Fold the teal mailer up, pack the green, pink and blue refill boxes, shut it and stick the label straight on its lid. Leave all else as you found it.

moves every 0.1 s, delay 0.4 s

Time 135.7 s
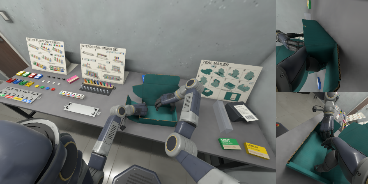C548 R544649344500600500401500512079t515500624i521594626m504594625r488594622l473593607e542615277 L508661353512570571402500517000t513461625i521446625m504448625r487450622l472450610e452637253

R500514499
R500511500
R501511499
R501513499
R501514499m499501501
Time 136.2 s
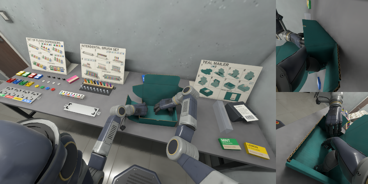C548 R543662344500600500401500512080t515500624i521594626m504594625r488594622l473594607e543618275 L508661353512570571402500517000t513461625i521446625m504448625r487450622l472450610e452637253

Rt500501501
hold
Rm498501502
hold
Rm498502502 Lt500493498i500503499m500502499r500502499
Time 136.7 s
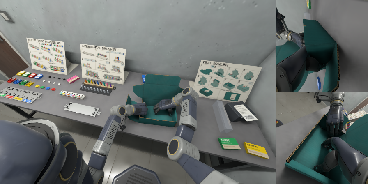C548 R543663345499600501401499512080t515499624i521594626m505593624r488594622l473594607e544618276 L508661354512570571401499517000t513461625i521446625m504448625r487450622l472450610e452637255

Rt499501500i499501499m497502502 Lt501500500i500501500m500501500r500501500
Rm497503502 Lt500502500i500498500m500498500r500498500l500498500
Lt500502500i500497500m500497500r500497500
Rt499502500 Lt500503500i500495500m500496500r500495500l500495500
Ri500500501 Lt501507499i500492500m500491500r501493499l500488500
Rm497504502 Lt502516498i500485500m500488499r500482500l500482500
Rt498502501 Lt502522499i500479500m500478500r501480500l500476500
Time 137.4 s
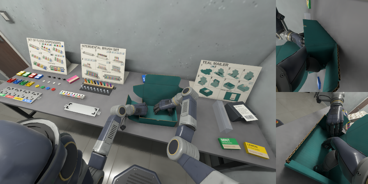C548 R543663345499600501401499512080t515499624i521594625m505593625r488594622l473594607e544618276 L508661354512570571401499517002t513463625i521445625m504447626r487449623l472450610e452637255

Rm496504502 Lt501519500i500481500m500483500r500478500l500481500
Rt498503501 Lt501513500i500489500m500485500l501487499
Rm496505502 Lt501508500m500493500r500492499l500492499
Rt500503500m499501501 Lt502506500
Rt500508500i500497500m500499500 L500505501
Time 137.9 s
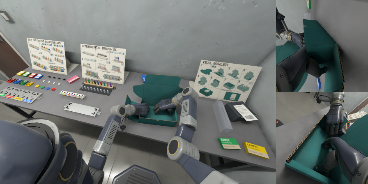C548 R543663345499600501401499512080t515499625i520595626m505593625r488594622l473594607e544618276 L508661354512570571402499517038t514480624i521426625m504428625r488429622l472426610e452637255

Rt500514501i500494501m500497500
Ri500493501
Rt500511501i500495501m499498501 Lt502501500
Rt500509501i500496500 L500504500
Lt501500501
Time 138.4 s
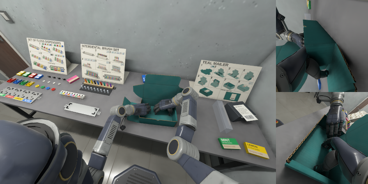C548 R544663345499600501401499512080t515499624i521594626m505593625r488594622l473594607e544618276 L508661354513569571402500518057t515490624i521419625m504418625r488418621l472415609e453637254

L500497499
Rt499508501m499499501 L500484497t501499501
Rt499507501i500497501 L500473496t500498500
Rt499506500i500498500 L500470495
Rt499505500m499500501 L499468496496498500500
Rt499507500 L496466497488495501500
Rt499506501 L493467498481492502500
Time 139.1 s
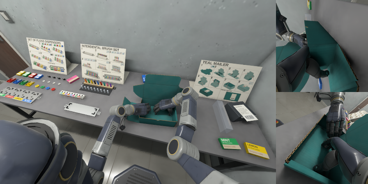C548 R544663345499600501401499512079t516499625i521594625m505593624r488594622l473594607e544618276 L508658353513569572402500518057t516490625i521419625m504418625r488418621l472415609e453637253

L492470499476490502500
Rt499504501 L489474500474487501500
Ri500499500 L485477501474484499500
Rt499503500m499501501 L479481501477481498500
L473486501483477497500
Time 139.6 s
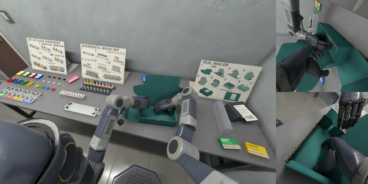C548 R544663345499600501401499512080t516499624i521594625m505593624r488594622l473594607e544618276 L506640349508579561401501511055t516489625i521419625m504418625r488418621l472415609e451636265

L468490501488473496500
Rt499503500 L466493501491472496500
L465494502492472496500
L465495502492471496500
L467500502493471496500
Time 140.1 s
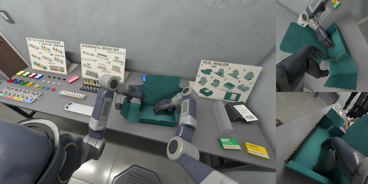C548 R544663345499600501401499512080t516498624i521594625m505593624r488594622l473594607e544618275 L495629348497597523403502477055t516489625i521419625m504418625r488418621l472415609e450632284

L470508502493472497500
L479519501495477498500
L491530501498485499500
Rt499502500 L500537501499490500500
L504539501500493501500
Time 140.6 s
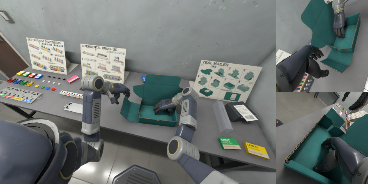C548 R544663345499600501401499512080t516498624i521594625m505593624r488594622l473594607e544618276 L475626348498600505429502429055t516489625i521419625m504418625r488418621l472415609e449633280

L504530500500495501500
L502514500
hold
hold
hold
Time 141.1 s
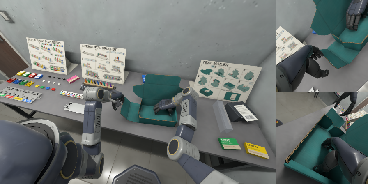C548 R544663345499600501401499512080t516498624i521594625m505593624r488594622l473594607e544618276 L470642348500600500453500412055t516489625i521419625m504418625r488418621l472415609e452636266

hold
L502501501
hold
hold
Lm499499500
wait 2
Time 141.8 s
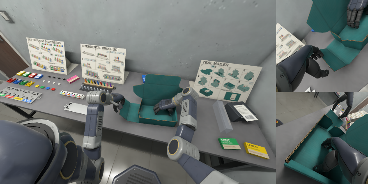C548 R544663345499600501401499512080t516498624i521594625m505593624r488594622l473594607e544618276 L470646348500600500455500411055t516489625i521419625m504419625r488418621l472415609e452637263

L500483501501502500500t500498500i500501500m500501500r500503500l500503500
L499466502501506500500t500488499i500506500m501503500
L501468502501514501500t501477496i499512499m501507499
L505478502502522502500t502471493i499516497m501509498l500501500
L506485503503525502500t499507500i500497500m500499500
L506489502502526501500m500496501e489494522
L507491502502526501500t498520504
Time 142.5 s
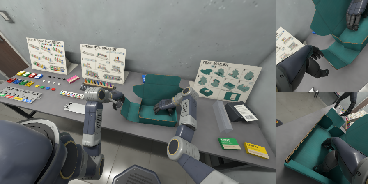C548 R544663345499600501401499512080t516499624i521594625m505593624r488594622l473594607e544618276 L470638348500600501451501413051t516486625i521420625m504419625r488420621l472418609e451636268

L507492502502525501500
L507492502503525501500
L506492502503525502500
L506491503502525502500
L507491503502525501500e490487522
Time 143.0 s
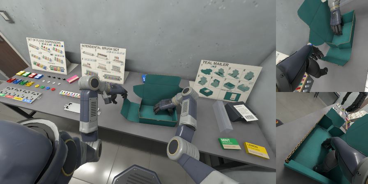C548 R544663345499600501401499512080t516498624i521594625m505593624r488594622l473594607e544618276 L473629349498600506417502444046t515483624i521422625m504421625r488421621l472419609e446632282

L507492502503526501500e483486520
L506493502503524501500e481485518
L504495501501514501500e488490511
hold
hold
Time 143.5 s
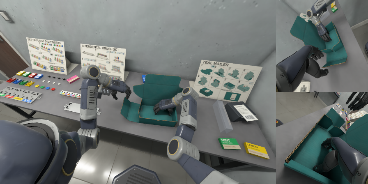C548 R544663345499600501401499512080t516499624i521594625m506593624r488594622l473594607e544618276 L476625351500599512401501490049t515485625i521421625m504421625r488421621l472419609e442627293

hold
L500514501e493504492
L500527501e487506485
L500531500e489507482
L501530500
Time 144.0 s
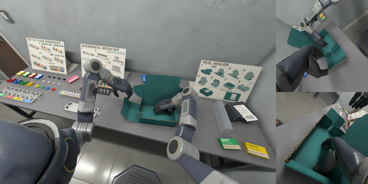C548 R544663345499600501401499512080t516498624i521594625m506593624r488594622l473594607e544618276 L478622351502599514401500513049t515485625i521421625m504421625r488421621l472419609e437623298

L501528500
L500526500
L500521500
L501515500
L501508500
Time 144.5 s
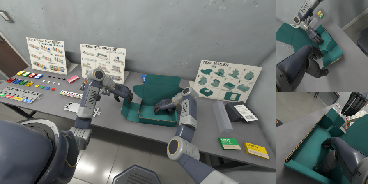C548 R544663345499600501401499512080t516498624i521594625m506593624r488594622l473594607e544618276 L478636351502599514401500512049t515485625i521421625m504421625r488421621l472419609e434626291

L501503500
hold
hold
L501504500t500495500i500504500m500504500r500504500l500505500
L501509500t500494500i500505500m500505500r500505500l500506500
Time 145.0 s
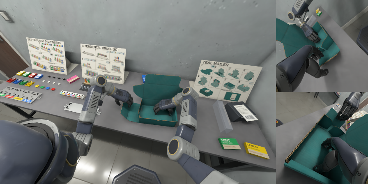C548 R544663345499600501401499512080t516498624i521594625m506593624r488594622l473594607e544618276 L478645351502599514401500512049t515485625i521421625m504421625r488421621l472419609e435629286

L501509501t500494500m500505500r500505500l500506500
L500506501t500495500i500504500m500505500r500505500l500506500
Lt500495500i500504500m500505500r500505500l500506500
L501501500t500496500i500504500m500505500r500505500l500505500
Lt500495500i500504500m500505500r500505500l500505500
Lt500495500i500504500m500505500r500505500l500505500
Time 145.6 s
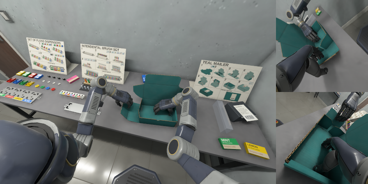C548 R544663345499600501401499512080t516499624i521594625m506593624r488594622l473594607e544618276 L478648351502599514401500512040t515480625i521426625m504425625r488425621l472424609e436629285

Lt500495500i500504500m500505500r500505500l500505500
Lt500495500i500504500m500505500r500505500l500505500
Lt500495500i500504500m500505500r500505500l500505500
Lt500495500i500504500m500505500r500505500l500505500
Lt500494500i500504500m500505500r500505500l500505500
